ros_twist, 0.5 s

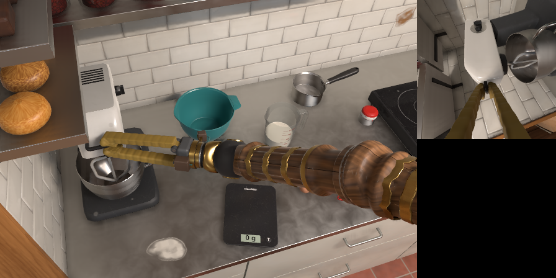R 710 507 346, 49 87 -11, -20 -1 -98, 9. Camera 91 438 1098, 59 -18 -79, -29 -96 1

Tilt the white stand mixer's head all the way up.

twist: {linear: {x: 0.095, y: 0.000, z: 0.162}, angular: {x: 0.01, y: 0.61, z: -0.01}}
gripper: {position: 0.000}
